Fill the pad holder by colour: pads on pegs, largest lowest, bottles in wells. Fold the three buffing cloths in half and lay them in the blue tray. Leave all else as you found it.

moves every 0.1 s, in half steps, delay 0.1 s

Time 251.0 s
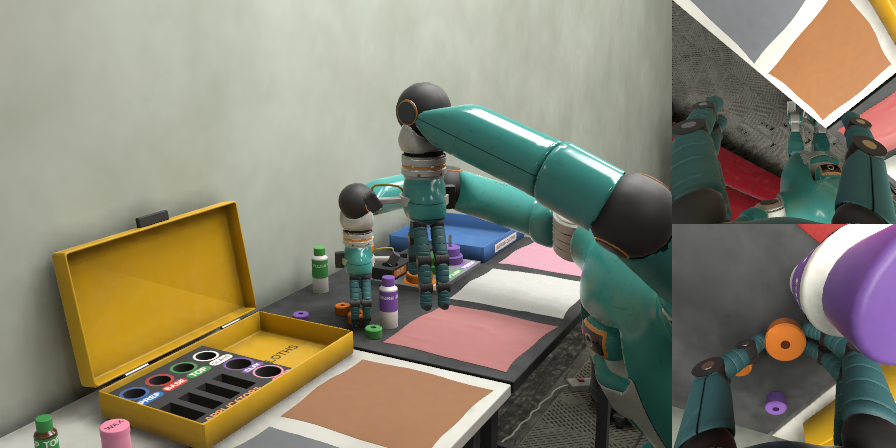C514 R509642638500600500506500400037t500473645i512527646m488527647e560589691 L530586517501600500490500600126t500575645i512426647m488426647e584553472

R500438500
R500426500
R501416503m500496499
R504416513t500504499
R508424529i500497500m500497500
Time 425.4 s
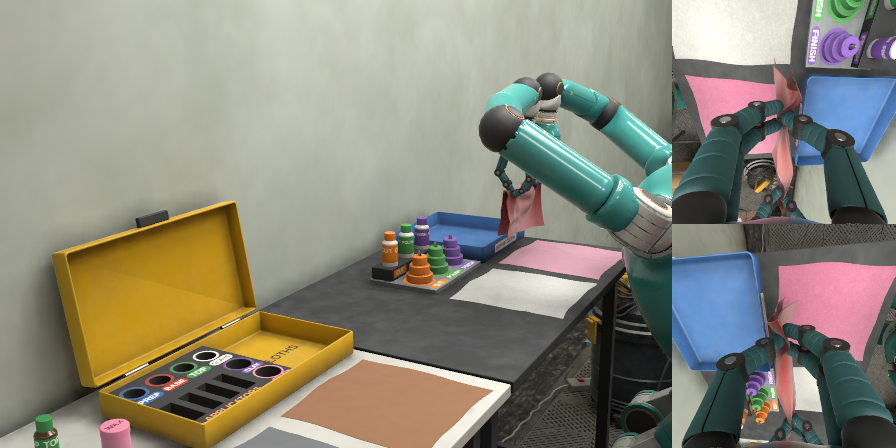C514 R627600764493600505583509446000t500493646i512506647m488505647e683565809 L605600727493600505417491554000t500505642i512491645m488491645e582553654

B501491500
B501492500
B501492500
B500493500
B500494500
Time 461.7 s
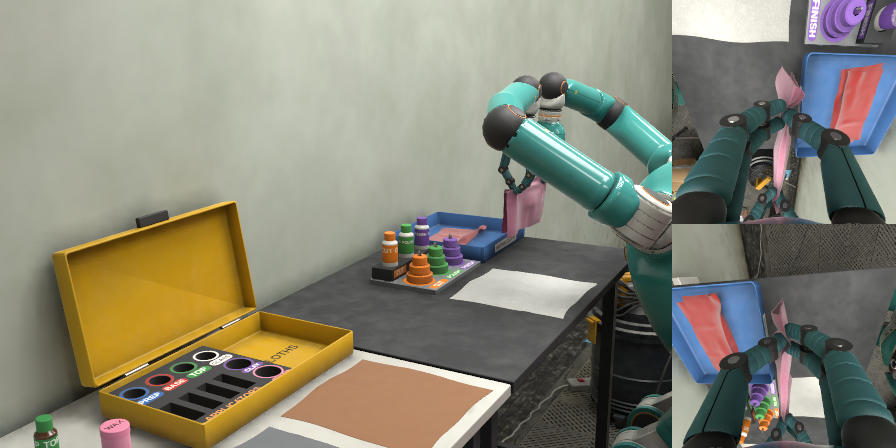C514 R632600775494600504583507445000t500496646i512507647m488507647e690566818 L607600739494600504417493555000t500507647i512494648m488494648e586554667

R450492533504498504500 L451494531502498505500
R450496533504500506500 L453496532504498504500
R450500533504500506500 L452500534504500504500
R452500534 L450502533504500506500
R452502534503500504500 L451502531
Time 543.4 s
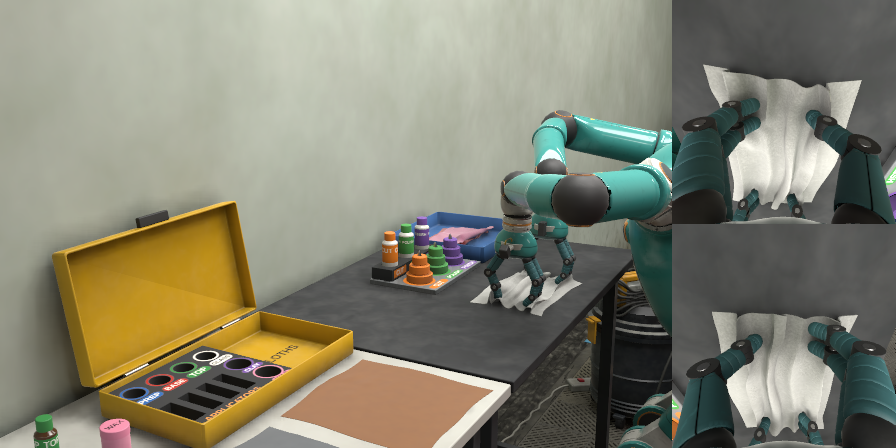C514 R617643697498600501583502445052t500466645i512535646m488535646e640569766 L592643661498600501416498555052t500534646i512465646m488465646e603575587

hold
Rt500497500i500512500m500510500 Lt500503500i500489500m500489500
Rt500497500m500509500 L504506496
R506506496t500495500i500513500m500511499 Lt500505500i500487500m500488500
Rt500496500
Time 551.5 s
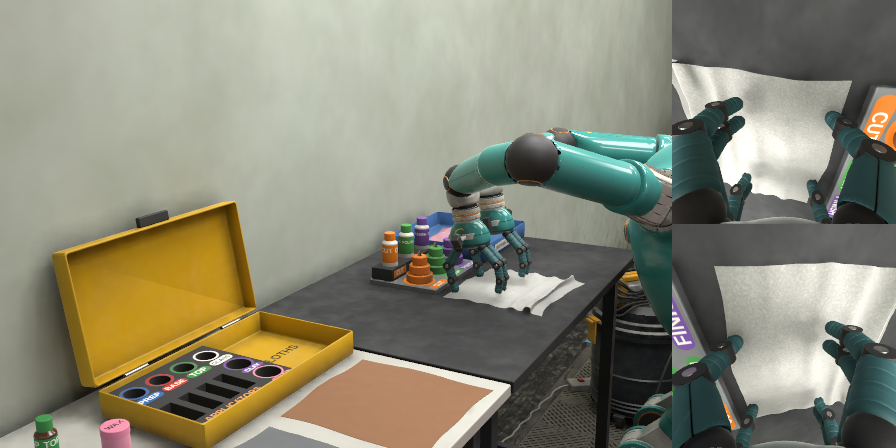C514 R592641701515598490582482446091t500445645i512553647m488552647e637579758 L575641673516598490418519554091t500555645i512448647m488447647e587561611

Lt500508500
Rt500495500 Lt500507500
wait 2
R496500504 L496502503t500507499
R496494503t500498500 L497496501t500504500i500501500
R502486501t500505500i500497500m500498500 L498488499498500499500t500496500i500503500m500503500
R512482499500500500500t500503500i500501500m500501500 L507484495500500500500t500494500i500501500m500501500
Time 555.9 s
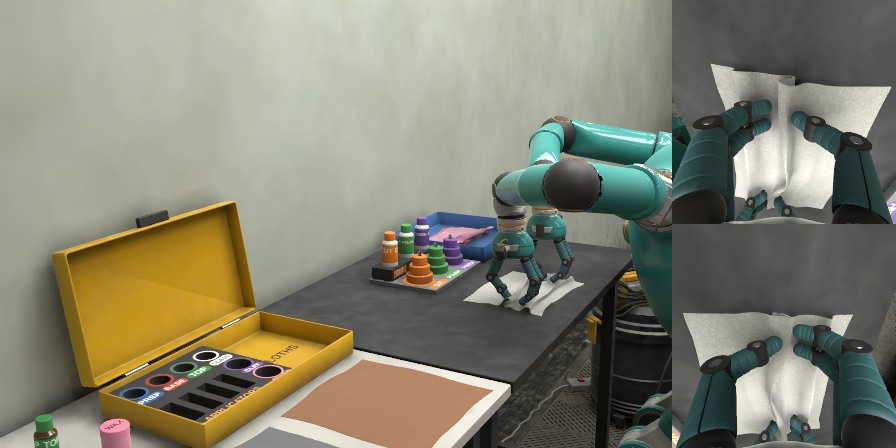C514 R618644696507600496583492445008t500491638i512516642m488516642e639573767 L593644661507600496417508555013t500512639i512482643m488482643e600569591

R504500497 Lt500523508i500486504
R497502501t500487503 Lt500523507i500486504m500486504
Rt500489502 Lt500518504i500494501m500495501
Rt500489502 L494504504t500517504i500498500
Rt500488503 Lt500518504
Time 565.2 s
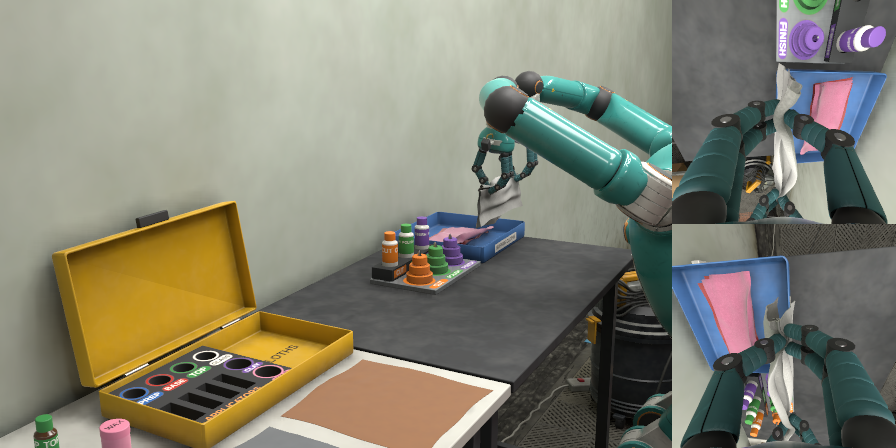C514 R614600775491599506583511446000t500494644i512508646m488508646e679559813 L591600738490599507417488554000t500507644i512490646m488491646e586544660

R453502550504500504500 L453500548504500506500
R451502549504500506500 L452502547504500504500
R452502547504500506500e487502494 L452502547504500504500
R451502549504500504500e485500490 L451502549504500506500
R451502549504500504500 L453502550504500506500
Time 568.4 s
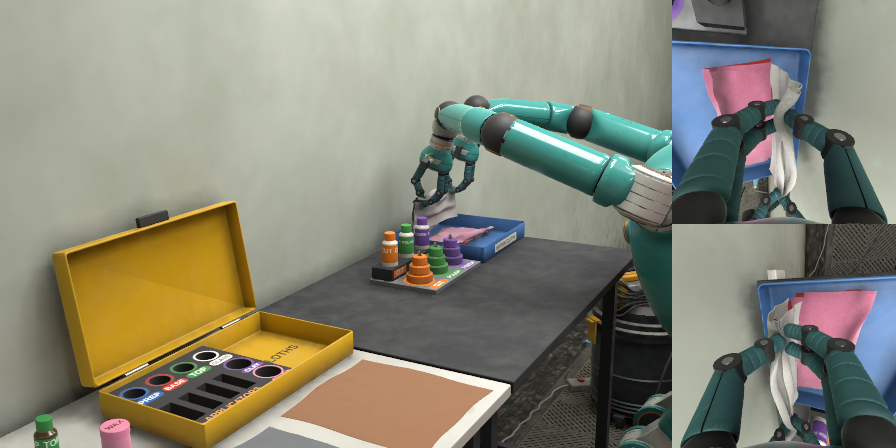C514 R579615810476596516580529448000t500494644i512508646m488508646e666570808 L556615773475596516420471552000t500507644i512491646m488491646e590561691

R511524492501500503500 L510524494501500503500
R513522491 L513522491
R516518490501500503500 L517518488503500504500
R520516487503500504500 L520516487e494486481
R522514487503500504500 L521514486503500504500
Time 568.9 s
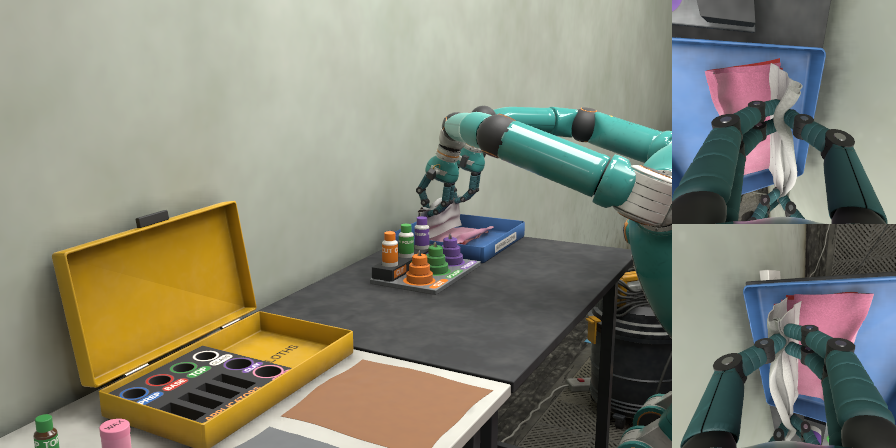C514 R582621808474595518579532448000t500494644i512508646m488508646e670573812 L559621771473595518421468552000t500507644i512491646m488491646e587561687

R522512487503500504500 L521512486503500504500
R521514486501500503500 L521512486
R521514486501500503500 L521514486501500503500
R521514486501500503500 L520514487503500504500
R521516486503500504500e518496509 L521516488503500504500
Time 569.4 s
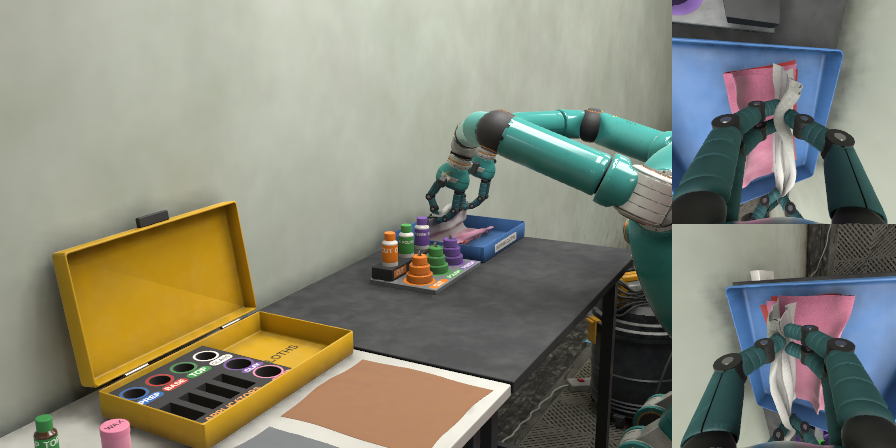C514 R588625804470593520578536449000t500493644i512508646m488508646e676574815 L565625767470593519422464551000t500507644i512491646m488491646e585558682

R520518487503500504500 L520516487503500504500
R520516487503500504500 L520518487503500504500
R520518487503500504500 L518518487503500504500
R518518487 L517518488503500504500
R520518487503500504500 L519518489503500504500
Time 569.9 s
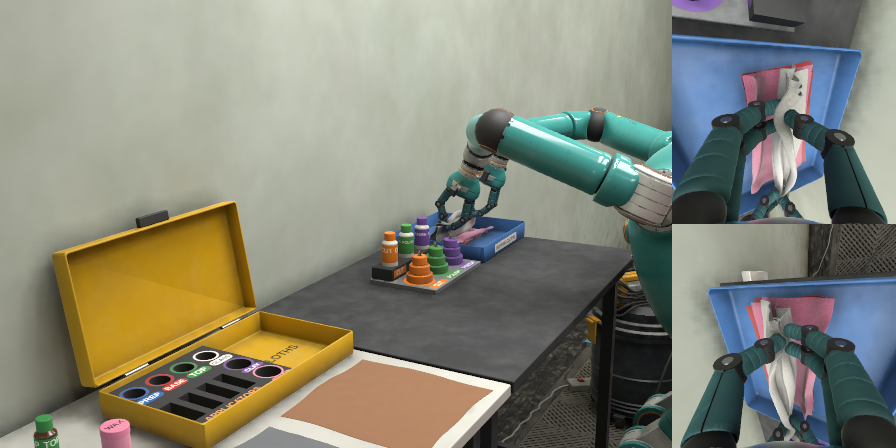C514 R594630801467592522577540450000t500493644i512508646m488508646e680574818 L570630763467592522423460550000t500507644i512491646m488491646e584557679

R520516487502500505500 L520516487503500504500
R520516487 L520516487
R520516487501500503500 L520516487501500503500
R518514487 L518514487
R517512488 L517510488
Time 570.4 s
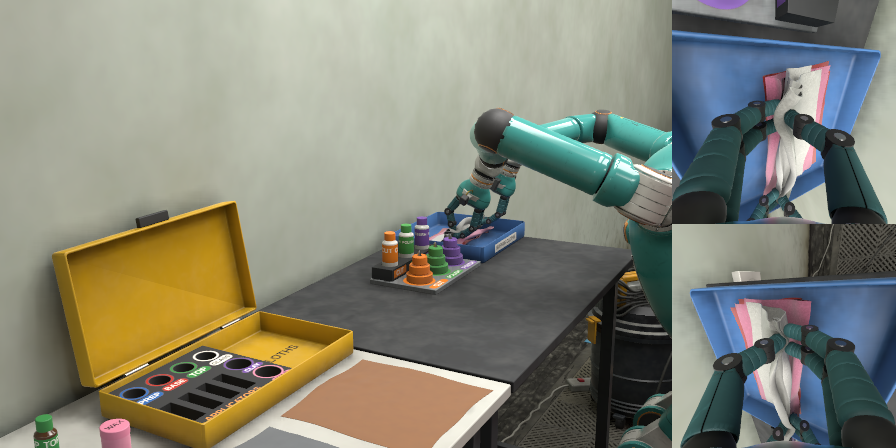C514 R599634797464590524575543450000t500493644i512508646m488508646e684576820 L575634760464590523425457549000t500507644i512491646m488491646e584557677

R513508491502500501500 L513508491502500501500
R510506494 L510508494
R504504496 L506504496
R503502499
hold
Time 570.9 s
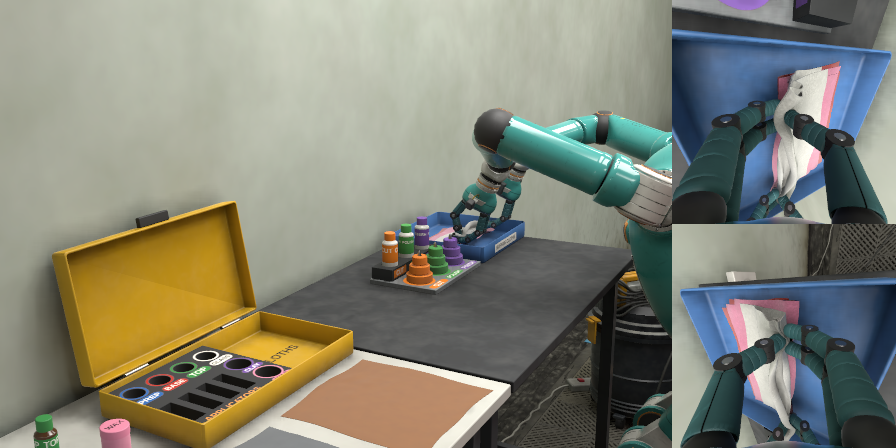C514 R601636795464590524575544451000t500493644i512508646m488508646e685576821 L578636758463590524425456549000t500507644i512491646m488491646e583557676

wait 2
R501500498 L501502498
R503502499 L504502497
R504504497t500504498i500496498m500497498 L504504497t500495498i500505498m500505498
R504504497t500497500i500502500m500502500 L504504497t500502500i500500499m500499500
R504504496498500499500t500492502i500506501m500506501 L504504497498500499500t500508501i500495501m500495501
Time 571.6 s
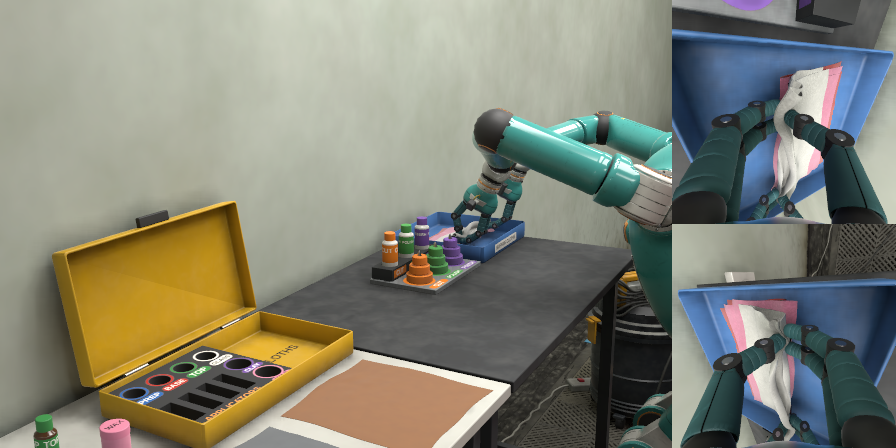C514 R602636795464590524575544451000t500493644i512508646m488508646e686577821 L579637758463590524425456549000t500507645i512491646m488491646e583557676

R506502496497500496500t500492502i500506501m500506501 L506502496497500496500
R506502496497500496500t500492502i500507501m500507501 L506502496497500496500t500508501i500494501m500494501
R506502496497500496500t500495500i500504500m500504500 L506502496497500496500t500504500m500496500
R507502495496500494500 L507502495496500494500
R508502493496500491500t500499500 L510502494495500493500
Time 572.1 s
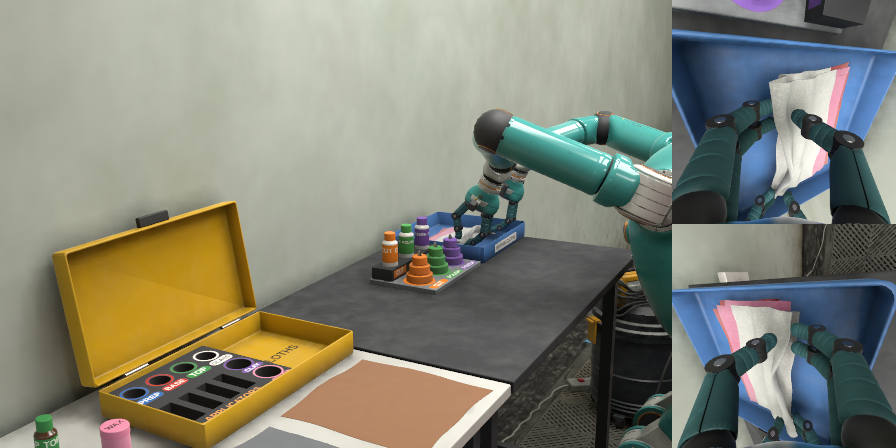C514 R604637794466592522576540450015t500483646i512515647m488516647e686577821 L581637757466591522424460550015t500517645i512485647m488485647e583557676

R508500493494500490500 L508502493494500490500e502496501
R509500496494500490500 L507502495494500490500
R508500497494500490500 L507500495494500490500
R507500495494500490500t500499500i500502500m500502500 L509500496492500489500t500502500i500498500m500498500
R504498496494500490500 L506498496492500489500
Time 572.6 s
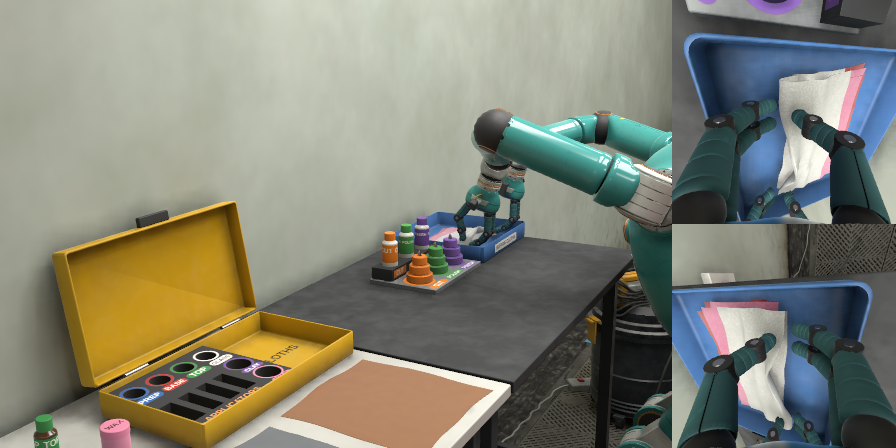C514 R606637792475595517580530448016t500483646i512516646m488516646e685576821 L583638755474595517420469552016t500517645i512484647m488484647e583557676

R504498497494500490500t500497500i500503500m500503500 L505498498494500490500t500503500i500497500m500497500
R504496497494500490500t500498500 L504496497496500491500
R503492499495500493500t500496500i500504500m500504500 L501492498495500493500t500504500i500496500m500496500
R501484498496500496500t500495500i500505500m500505500 L501484498496500494500t500505500i500495500m500495500
R503478499496500496500 L503478499496500496500
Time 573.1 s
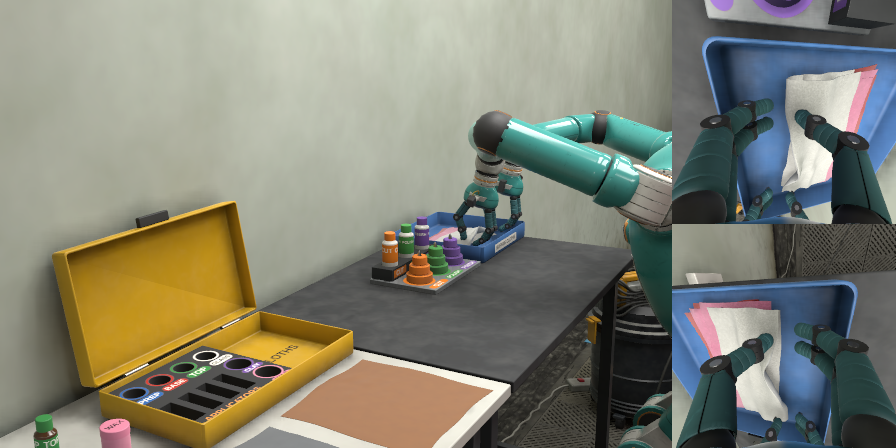C514 R607636792483598512582521446024t500479646i512520646m488520646e683576820 L584636754482598512418479553025t500522645i512480647m488480647e583558677

R504466497496500494500i500503500m500503500 L504466497496500496500m500497500
R505458498496500494500t500497500i500504500m500504500e497472492 L506458496496500494500t500503500i500496500m500496500
R506454496496500494500t500490500i500510500m500510500e499472493 L507454495498500495500t500510500i500490500m500490500e506480492
R507452495498500495500 L507452495496500496500t500509500
R507450495497500496500 L506448496497500496500
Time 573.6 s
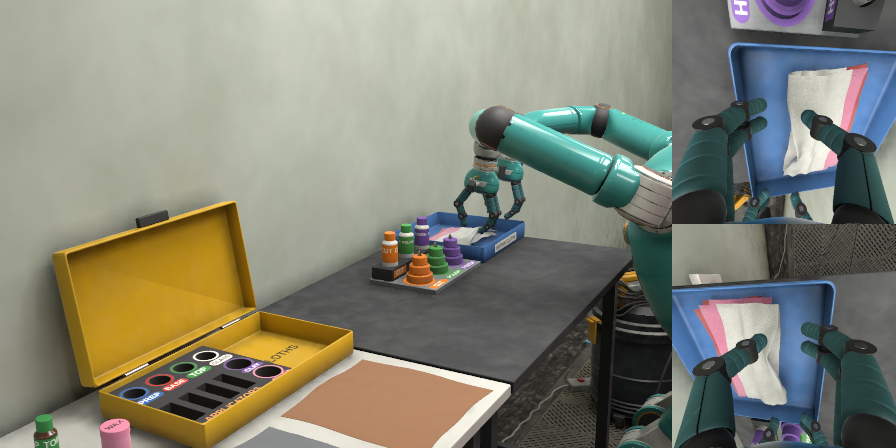C514 R609625791488599508583515446042t500470646i512529647m488529647e683571819 L586626753487599509417484554042t500530645i512471647m488471647e584555676

R510456494497500496500 L510456494496500494500
R507458495497500496500 L507458495
R504462496 L506462496
R504470496499500497500 L504470496498500499500
R504478497499500497500 L504478497497500496500
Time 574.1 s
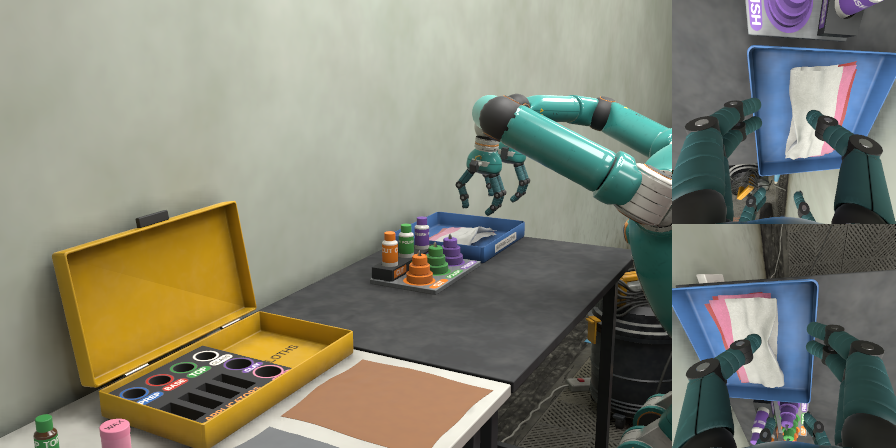C514 R611613789490599506583511445050t500466646i512533647m488533647e683566817 L588614752490599506417488554050t500534645i512467647m488467647e586550674

R503488499 L503488499
L500496500500500500500
L500500500
hold
hold
R506498496t500492500i500508500m500508500 L503498490t500508500i500492500m500492500
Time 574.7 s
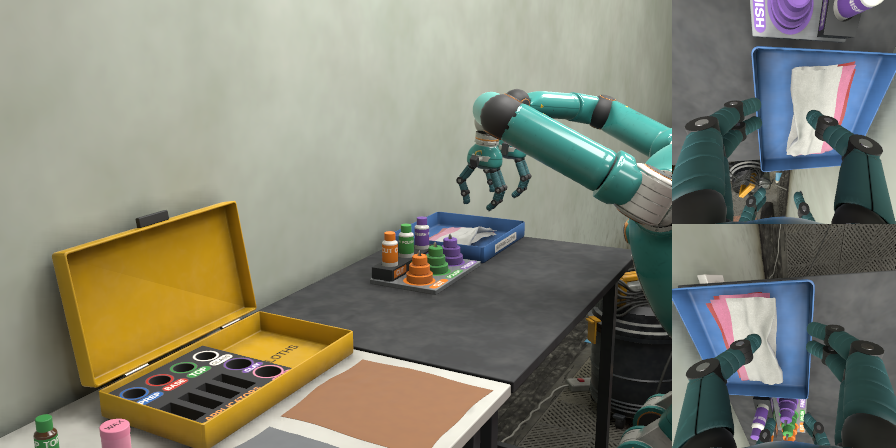C514 R611612789491599506583511445050t500466646i512533647m488533647e683565817 L588612752491599506417489554050t500534645i512467647m488467647e586549674

R517494493t500483500i500517500m500517500 L508494479t500517500i500483500m500483500
R525490490499500497500t500477500i500524500m500524500 L513490470498500499500t500524500i500476500m500476500
R529490488t500474500i500524500m500524500 L516490463t500523500i500475499m500474499
R531490487t500483500i500519500m500519500 L515490461499500497500t500517500i500480499m500480499
R533488488498500499500t500488499i500512499m500512499 L515490461t500511500
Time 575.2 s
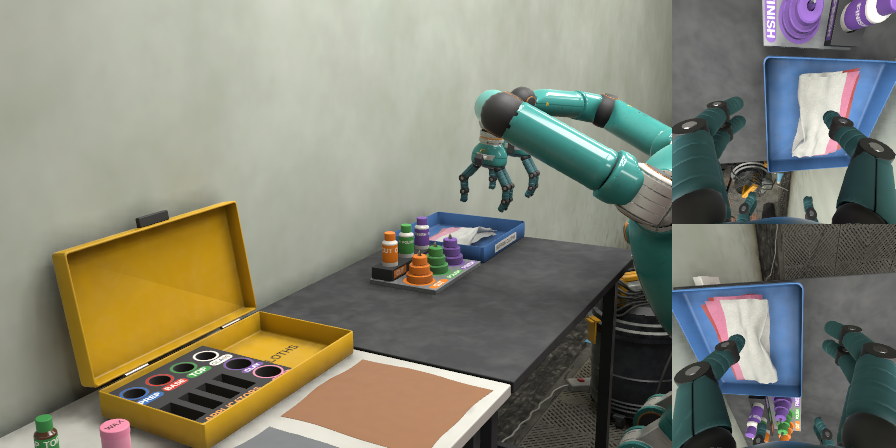C514 R616610787492600506583510445097t500442646i512556647m488556647e686564818 L591610746491599505417490554096t500557646i512444648m488444647e586547669

R534488486t500493499 L515490461t500508500
R532488485499500497500 L514490462498500499500
R531490487499500497500t500499500i500501500m500501500 L514488462497500496500t500502500e503486468
R533490488t500501500 L513488460t500499500
R534488486499500497500 L515490461
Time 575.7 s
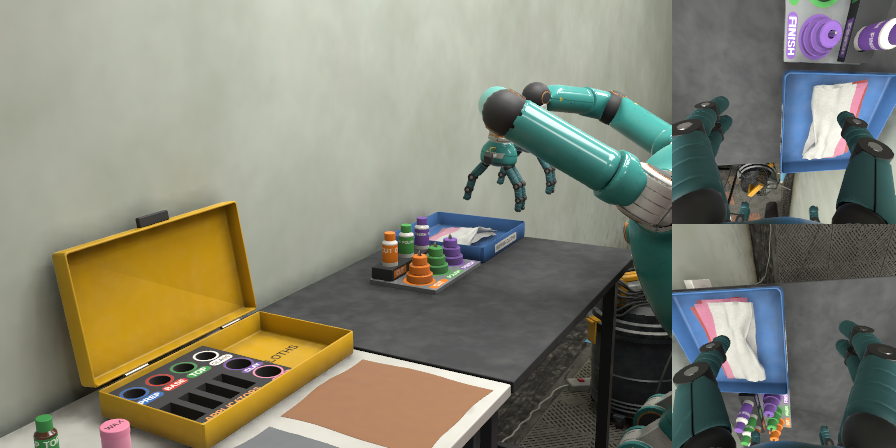C514 R625607783493600505583508445121t500430645i512568646m488568646e691562819 L595608735493600505417492555121t500570646i512432647m488432646e585545659

R532488485497500496500 L515490461498500499500
R531490487e520486501 L515488461
R533490488 L514488462499500497500
R534488486499500497500 L514490462499500497500
R534488486 L515490461
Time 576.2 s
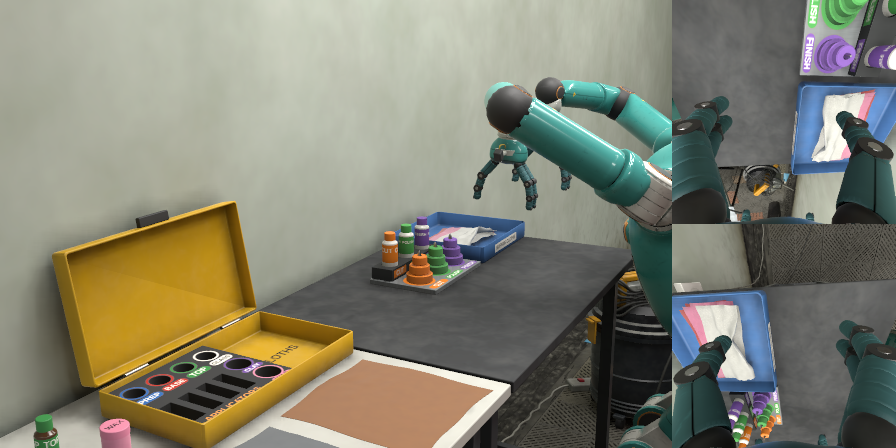C514 R634604780494600504583507445120t500431646i512568647m488568647e697560820 L599604725494600504416493555119t500569646i512432647m488432646e585543650

R531488487 L515488461498500499500
R531490487498500499500 L515490461496500498500e499506470
R529490488 L513490464e494514472
R525490490499500497500 L513490466499500497500e496512473
R522492491499500497500 L513492470
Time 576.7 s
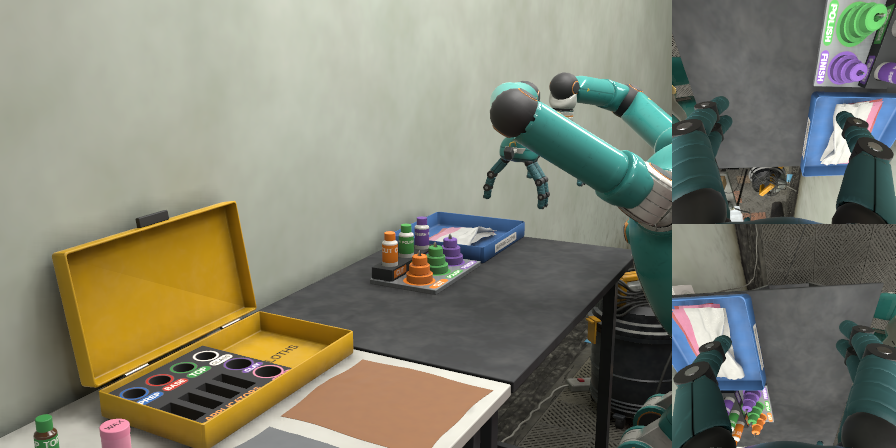C514 R643601776496600503584505445120t500431646i512568647m488568647e701558821 L603602714495600503416495555119t500569646i512432647m488432646e585544641

R520494492 L510494476
R516496495 L507494481498500499500
R512496495 L505496485
R506496496 L503498490
hold
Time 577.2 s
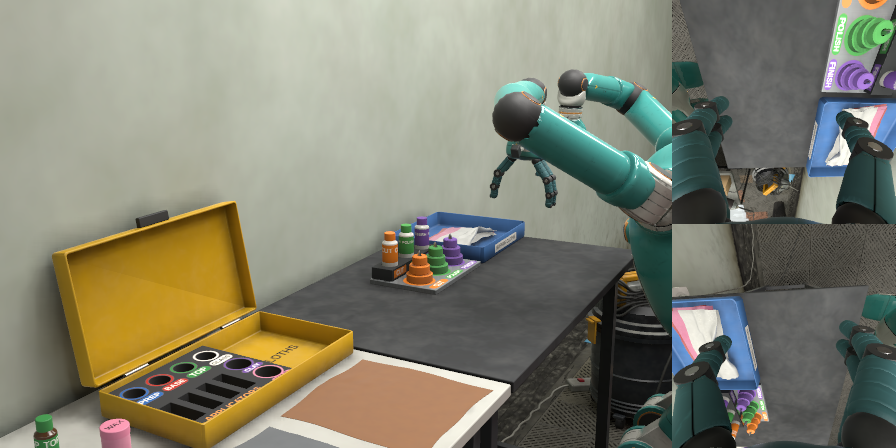C514 R648600774497600503584504445120t500431646i512568647m488568647e704557821 L606600708497600502416496555119t500569646i512432647m488432646e586545635

R500500500
hold
hold
hold
hold
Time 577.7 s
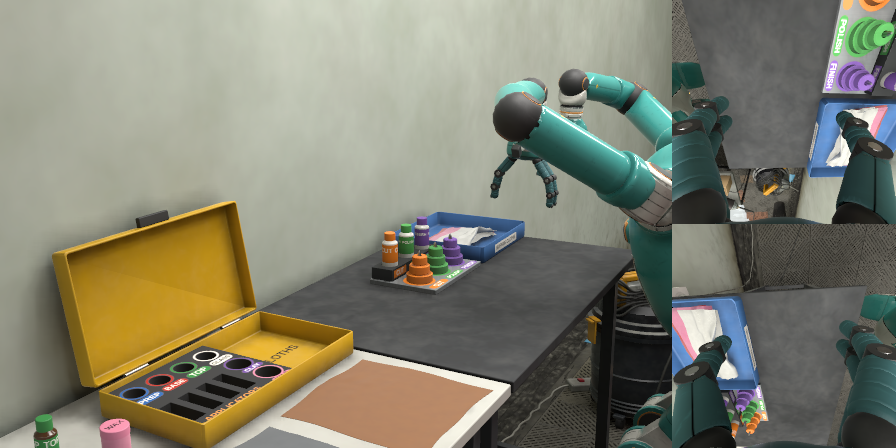C514 R648599774497600503584504445120t500431646i512568647m488568647e704557821 L606600707497600502416496555119t500569646i512432647m488432646e586545635

hold
hold
hold
hold
hold
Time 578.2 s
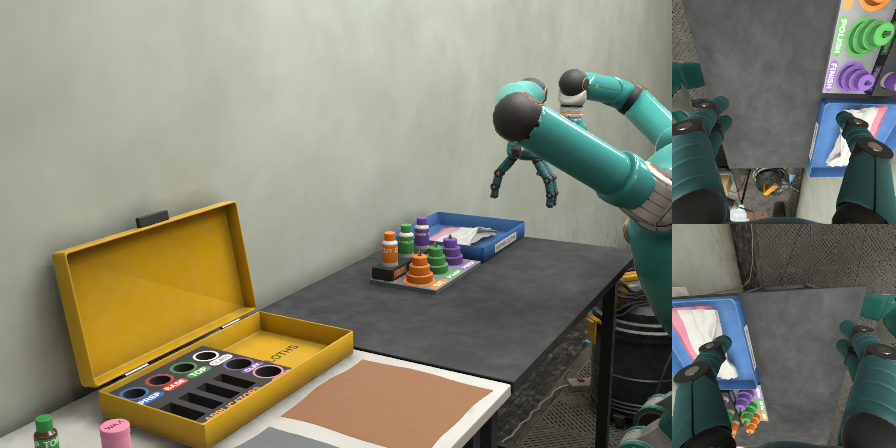C514 R648599774497600503584504445120t500431646i512568647m488568647e704557821 L606600708497600502416496555119t500569646i512432647m488432646e586545635

done
